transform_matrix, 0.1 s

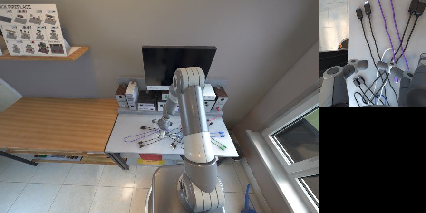R 468 130 72, -23 25 -94, 97 -3 -24, 21, tips 0 -23 158, 30 125 157, 0 21 160, -30 125 157. Base. Camera 18 152 921, 68 -3 -74, -4 -100 0
matrix: 0.084 0.970 -0.228 0.468 0.968 -0.026 0.249 0.130 0.236 -0.242 -0.941 0.072; gripper: 0.021; thumb: 0.000 -0.023 0.158; index: 0.030 0.125 0.157; middle: 0.000 0.021 0.160; ring: -0.030 0.125 0.157
base: 0.000 0.000 0.000

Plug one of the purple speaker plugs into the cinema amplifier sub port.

matrix: -0.020 0.989 -0.149 0.510 0.990 0.041 0.136 0.120 0.140 -0.144 -0.980 0.079; gripper: 0.020; index: 0.030 0.125 0.156; ring: -0.030 0.125 0.156
